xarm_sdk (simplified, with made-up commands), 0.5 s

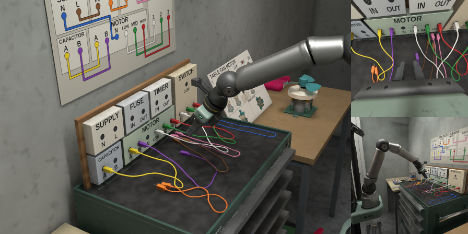R 628 -4 1086, 57 0 -82, 0 -100 0, 22. Camera -6 1069 1732, 49 -76 -43, -85 -53 -3
arm.set_servo_cartesian([628.2, -4.1, 1085.6, -179.9, -35.0, 0.1])
arm.set_gripper_position(169)

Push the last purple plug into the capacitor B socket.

arm.set_servo_cartesian([631.9, -43.7, 1063.3, -180.0, -34.9, 7.1])
